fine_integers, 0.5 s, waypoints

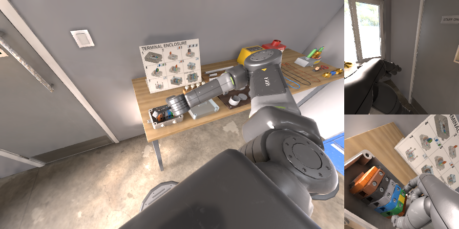R 430 -284 45, 9 -22 -97, 98 -18 13, 27, tips 13 19 124, 15 75 125, 6 45 63, -10 43 56, -22 42 51. L 292 444 449, 74 -9 -66, -40 -86 -33, 96, tips 15 12 123, 21 -106 124, 4 -106 125, -13 -107 122, -28 -104 102. Base. Head -32 50. Camera 56 -40 554, 53 -34 -78, -54 -84 0
43001,-28375,4540,22516,18461,-1095,2667,1334,1873,12389,1543,7549,12522,622,4532,6272,-1031,4302,5579,-2196,4175,5082,29203,44425,44872,-26320,7787,-12209,9600,1501,1196,12309,2111,-10564,12424,399,-10617,12530,-1256,-10691,12154,-2816,-10435,10223,0,0,0,-5646,8810

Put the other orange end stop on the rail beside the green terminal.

42953,-28330,3541,22534,18527,-1160,1219,1796,4616,11703,1869,4845,11819,625,4455,6339,-973,4206,5599,-2144,4134,5131,29317,44465,44834,-26328,7801,-12151,9600,1500,1195,12309,2111,-10563,12425,399,-10616,12531,-1257,-10691,12154,-2816,-10435,10223,11,-15,3,-5638,8809
